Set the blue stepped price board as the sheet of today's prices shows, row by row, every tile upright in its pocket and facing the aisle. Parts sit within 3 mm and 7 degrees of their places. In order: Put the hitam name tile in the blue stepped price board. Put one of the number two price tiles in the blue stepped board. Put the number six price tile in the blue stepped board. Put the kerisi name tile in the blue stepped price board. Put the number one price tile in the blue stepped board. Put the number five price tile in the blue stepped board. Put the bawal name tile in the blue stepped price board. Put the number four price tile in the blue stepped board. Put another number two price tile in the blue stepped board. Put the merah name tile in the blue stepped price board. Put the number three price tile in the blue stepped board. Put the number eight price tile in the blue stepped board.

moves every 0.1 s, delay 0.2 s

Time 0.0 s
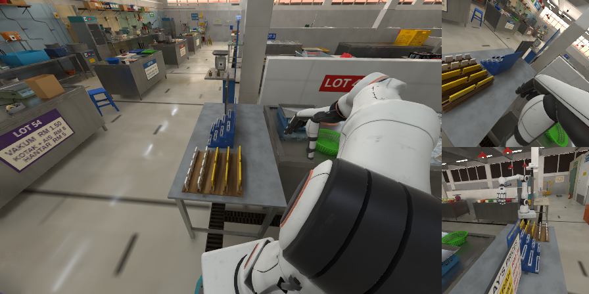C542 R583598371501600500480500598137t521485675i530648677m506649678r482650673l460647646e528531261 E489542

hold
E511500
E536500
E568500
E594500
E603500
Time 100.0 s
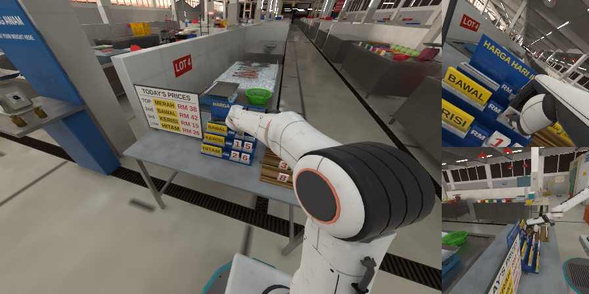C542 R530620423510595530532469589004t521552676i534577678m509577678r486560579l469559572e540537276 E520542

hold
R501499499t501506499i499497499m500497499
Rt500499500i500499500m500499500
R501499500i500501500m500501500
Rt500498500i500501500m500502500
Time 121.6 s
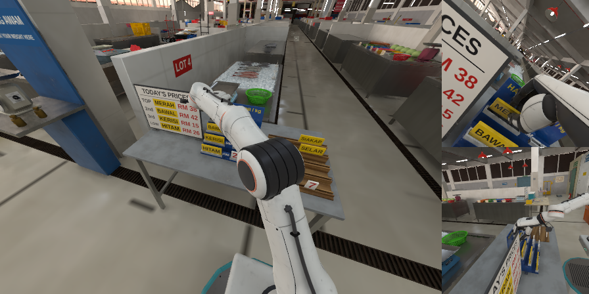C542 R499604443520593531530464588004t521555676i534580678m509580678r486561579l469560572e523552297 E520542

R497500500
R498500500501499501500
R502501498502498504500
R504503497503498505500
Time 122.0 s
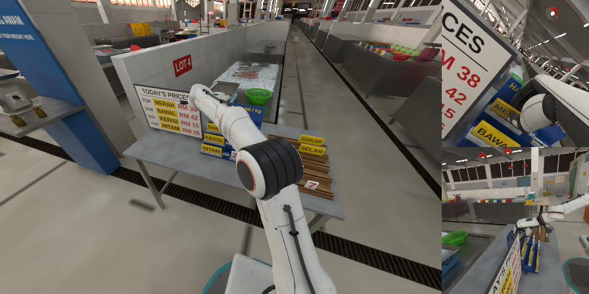C542 R498605443519593532530464588004t521555676i534580678m509580678r486561579l469560572e523553297 E520542

R504502499503499504500
R503502500504500502500
R502502501505500499500
R502501502506500497500
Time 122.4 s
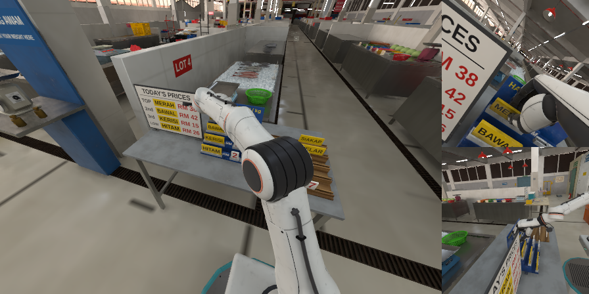C542 R499607444513592536530462587004t521555676i534580678m509580678r486561579l469560572e525550295 E520542

R502502503506500497500
R503502502505500498500
R503503502505500499500t501510497m500493496
R502502502504500499500
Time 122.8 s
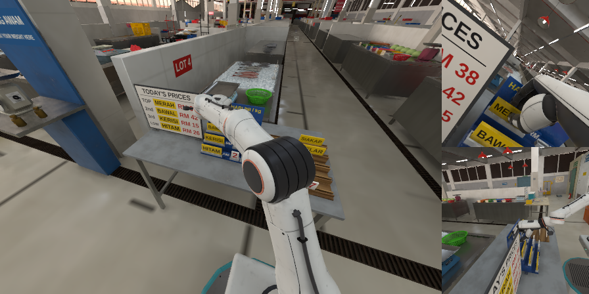C542 R499608445516589543528454584004t521556676i534581678m509581678r486561579l469560572e525549294 E520542

R502502502
hold
hold
R502501502t501508498i499494498m499494497
R502500502t500503499i500498499m500498499
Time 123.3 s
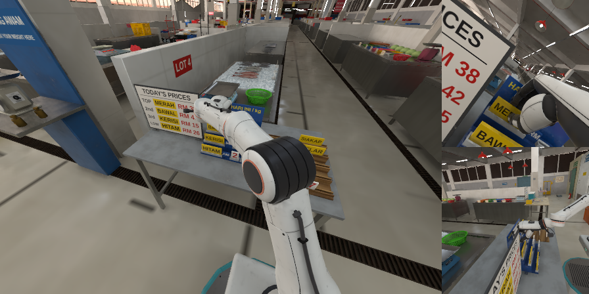C542 R500608446517587546528451583005t521555676i534581678m509581678r486561579l469560572e525549294 E520542

Rt500499500i500501500m500501500
R502500501t500499500i500501500m500502500
Rt500499500i500502500m500502500
R502499500t500498500i500502500m500502500
R501493499t500497500i500503500m500504500
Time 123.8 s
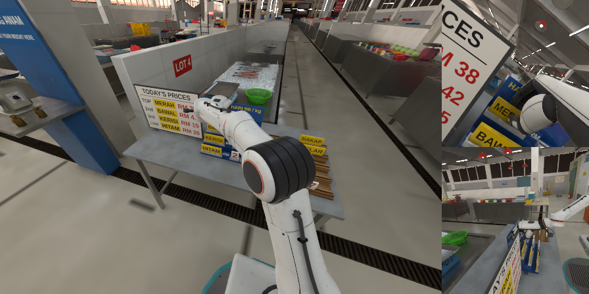C542 R500608446517587546528451582009t521553676i534583679m509583679r486561579l469560572e525549294 E520542

R501486496
R503478491m500505500
R508476486499500501500m500502500r500499501l500499501
R518481479497500501500t501499500i499499500m500499500r500498506l501497504
